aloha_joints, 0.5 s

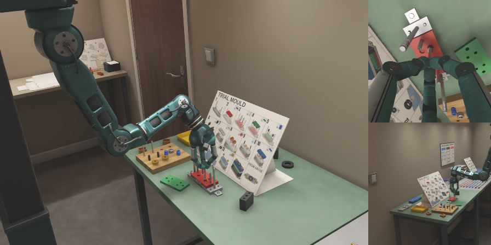R joints -2 13 95 -35 -84 -124, 493 -50 95, 3 -2 -100, -54 84 -3, 1, tips 0 -9 152, 7 4 152, -7 4 152. Torso joints 831. Base. Camera -147 -954 746, 49 78 -39, 83 -55 -7
[-0.037, 0.221, 1.652, -0.611, -1.464, -2.157, 0.00, 0.000, -0.009, 0.152, 0.007, 0.004, 0.152, -0.007, 0.004, 0.152, 0.831, 0.000, 0.000, 0.000]

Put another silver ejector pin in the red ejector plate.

[-0.035, 0.217, 1.637, -0.612, -1.447, -2.148, 0.00, 0.000, 0.001, 0.147, -0.006, -0.003, 0.144, 0.005, -0.004, 0.143, 0.831, 0.000, 0.000, 0.000]
